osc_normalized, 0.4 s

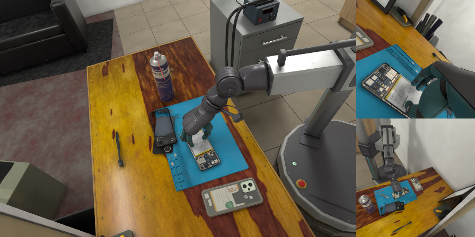R 439 -602 31, 0 0 -100, 77 -64 0, 33, tips 16 25 121, 23 74 123, 6 72 122, -9 31 77, -18 32 69. Camera 762 -408 665, -47 -38 -80, -47 87 -13

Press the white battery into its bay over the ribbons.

[-0.003, 0.003, -0.049, -0.003, 0.003, -0.005, 0.10, -0.003, 0.013, -0.005, -0.001, 0.000, -0.001, 0.000, -0.007, 0.000, 0.000, 0.000, 0.000, 0.000, 0.000, 0.000]
